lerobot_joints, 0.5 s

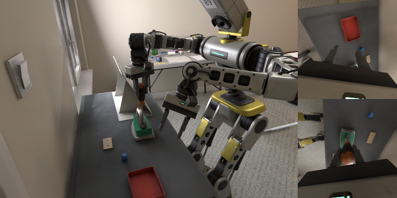R joints 100 4 -87 61 -83 98 -46, 514 4 244, 0 0 -100, 97 23 0, 33. L joints 93 55 -88 109 73 -80 -71, 507 240 191, 41 2 -91, 74 -59 32, 54. Torso joints 400. Base. Camera 783 717 574, -35 -83 -43, -91 41 -4
{"right_j1.pos": 100.5, "right_j2.pos": 4.3, "right_j3.pos": -87.0, "right_j4.pos": 60.6, "right_j5.pos": -82.6, "right_j6.pos": 98.4, "right_j7.pos": -46.0, "right_grip.pos": 30, "left_j1.pos": 93.0, "left_j2.pos": 55.5, "left_j3.pos": -88.4, "left_j4.pos": 108.8, "left_j5.pos": 72.9, "left_j6.pos": -79.7, "left_j7.pos": -71.5, "left_grip.pos": 49, "t1.pos": 399.6, "forward.pos": 0.0, "left.pos": 0.0, "turn_left.pos": 0.0}

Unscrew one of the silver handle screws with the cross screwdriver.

{"right_j1.pos": 99.5, "right_j2.pos": 4.1, "right_j3.pos": -85.2, "right_j4.pos": 60.1, "right_j5.pos": -84.3, "right_j6.pos": 99.6, "right_j7.pos": -109.3, "right_grip.pos": 0, "left_j1.pos": 93.0, "left_j2.pos": 55.5, "left_j3.pos": -88.4, "left_j4.pos": 108.8, "left_j5.pos": 72.9, "left_j6.pos": -79.7, "left_j7.pos": -71.5, "left_grip.pos": 49, "t1.pos": 399.6, "forward.pos": 0.0, "left.pos": 0.0, "turn_left.pos": 0.0}
